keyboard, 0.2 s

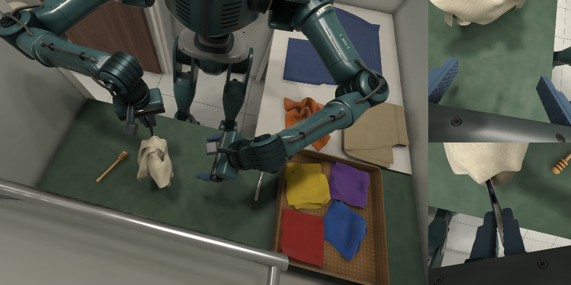R -164 523 259, 0 100 -1, -97 0 -26, 10. L 1 532 157, -59 79 18, 27 -2 96, 99. Base. Camera 1530, 4 93 36, 100 -5 0

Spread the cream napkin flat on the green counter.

R> d2 w5 e5 x10 L> a4 f6 s1 e1 j1
